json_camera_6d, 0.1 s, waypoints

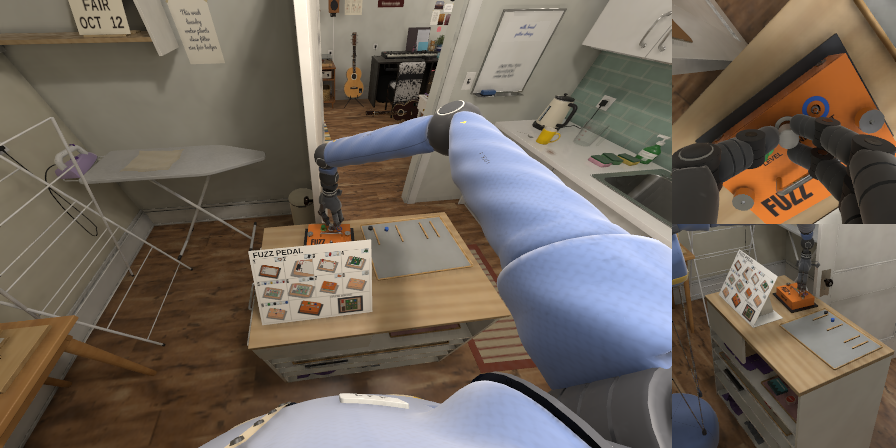R -27 -1 1075, 0 72 70, 77 44 -46, 7, tips 0 -15 176, 15 15 177, -15 14 177. Base. Camera 875, 0 -68 -73
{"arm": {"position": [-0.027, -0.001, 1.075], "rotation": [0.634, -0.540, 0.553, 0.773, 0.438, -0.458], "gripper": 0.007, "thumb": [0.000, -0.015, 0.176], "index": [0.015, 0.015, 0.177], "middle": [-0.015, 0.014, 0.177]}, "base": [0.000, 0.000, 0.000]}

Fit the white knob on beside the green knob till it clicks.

{"arm": {"position": [-0.027, 0.003, 1.080], "rotation": [0.634, -0.540, 0.553, 0.773, 0.438, -0.458], "gripper": 0.000, "thumb": [0.000, 0.003, 0.167], "index": [0.015, -0.001, 0.170], "middle": [-0.015, 0.000, 0.171]}, "base": [0.000, 0.000, 0.000]}
